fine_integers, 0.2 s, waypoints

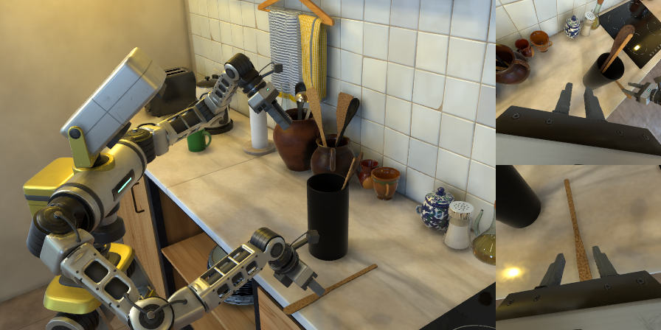R 580 -26 46, 40 41 -82, 71 -71 0, 52. L 471 318 330, 64 -9 -77, -8 -100 4, 24. Camera 706 -995 863, -24 87 -44, 97 23 -7
57957,-2591,4632,-25815,-10662,-8096,5226,47128,31826,32995,28866,-989,10430,2360

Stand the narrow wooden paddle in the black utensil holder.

57982,-2688,2433,-25811,-10664,-8104,5226,47127,31838,32994,28867,-988,10429,2360
